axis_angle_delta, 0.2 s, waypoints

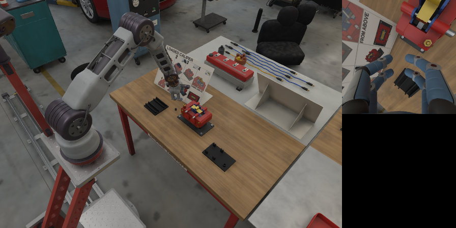R 763 64 154, 37 7 -93, -80 -48 -35, 26, tips 19 -21 146, 18 21 147, -18 21 146, -18 -21 146. Base. Camera -18 -668 1149, 47 48 -74, 71 -70 -1

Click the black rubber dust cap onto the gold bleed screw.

position: 0.2 0.6 -1.5; rotation: -0.81 -0.43 0.40 10.3; gripper: 2.6; thumb: -0.1 0.0 0.0; index: 0.0 -0.1 0.0; middle: 0.0 0.0 0.0; ring: 0.0 0.0 0.0
base: 0.0 0.0 0.0
